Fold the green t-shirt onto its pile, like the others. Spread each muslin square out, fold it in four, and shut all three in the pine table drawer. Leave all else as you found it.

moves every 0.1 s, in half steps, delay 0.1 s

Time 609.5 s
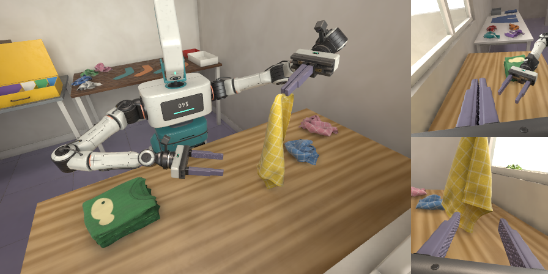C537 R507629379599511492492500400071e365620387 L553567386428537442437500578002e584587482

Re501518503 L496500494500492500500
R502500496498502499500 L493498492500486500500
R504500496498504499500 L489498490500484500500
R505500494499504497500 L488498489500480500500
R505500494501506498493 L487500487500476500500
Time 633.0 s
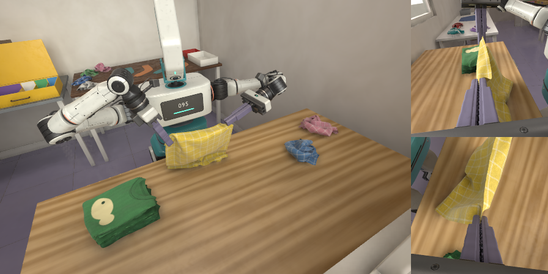C537 R460615392535593510557487419002e370588388 L513611415417535456452498588002e590607515

R519542454497496505500 L520544456505490494500
R518542455496494507500 L520544456504490493500e501494480
R517544457496494507500 L520546456505490491500e502494479
R517544457495496506500 L520544456507488490500
R517544457496496507500 L517544457506488492500
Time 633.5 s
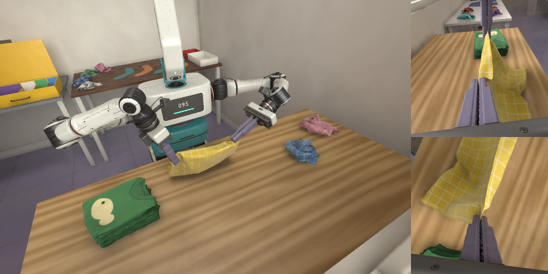C537 R465627380529595509561489422002e376591384 L519623402424543451445497583002e590607507

R519540458495494509500 L516544459506488492500
R519540458495494509500 L518544460506488492500
R517540457496496507500 L519542458506490492500
R516540459496496507500 L516540459506490492500
R518538460495494506500 L518540460506488492500
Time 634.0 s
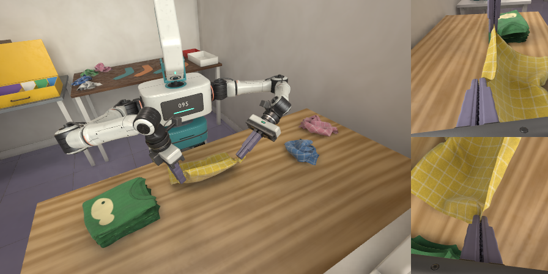C537 R470638368521597507565492425002e385594381 L523635391432551447437496577002e590608499

R517536462495494506500 L519538463506488492500
R515536461495496509500 L516536463506488492500
R516534463495496509500 L514536463507488490500
R515532465496494507500 L516534463507488490500e495488470
R514530464496494507500 L515532465506490492500e494486472
